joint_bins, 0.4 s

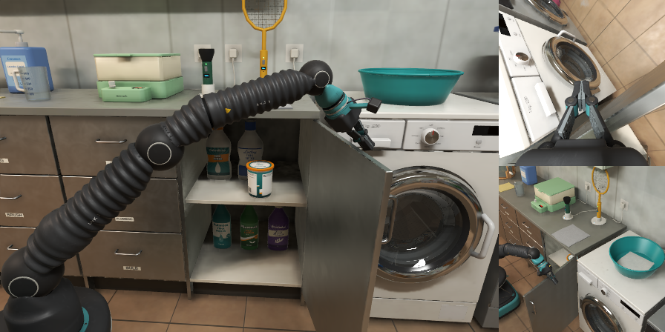R joints 73 42 32 0 63 -121, 303 -791 804, 21 -65 -73, -67 45 -59, 0. Torso joints 92. Camera -514 -546 1035, 94 7 -34, 7 -100 0

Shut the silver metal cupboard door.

128 99 179 132 110 122 0 128
